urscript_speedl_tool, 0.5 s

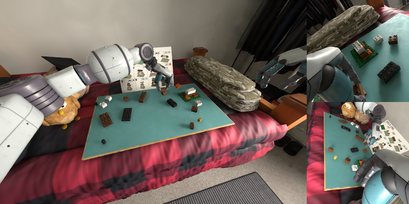R 513 237 373, 0 100 -1, -94 1 35, 45, tips 21 25 153, 34 91 155, 9 91 155. L 64 384 556, -1 100 0, -96 -1 -29, 14, tips 21 -33 153, 24 -80 155, 9 -56 79. Camera 481, 0 68 74, 100 0 0

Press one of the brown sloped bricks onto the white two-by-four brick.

speedl(in_tool([0.000, 0.000, 0.000, 0.00, 0.00, 0.00]), a=5) # right
rq_move(157) # right
set_thumb([0.000, 0.000, 0.000]) # right
set_index([0.000, 0.000, 0.000]) # right
set_middle([0.000, 0.000, 0.000]) # right
speedl(in_tool([0.021, -0.058, -0.018, 0.00, 0.01, -0.70]), a=5) # left
rq_move(255) # left
set_thumb([0.000, 0.000, 0.000]) # left
set_index([0.000, 0.000, 0.000]) # left
set_middle([0.000, 0.000, 0.000]) # left
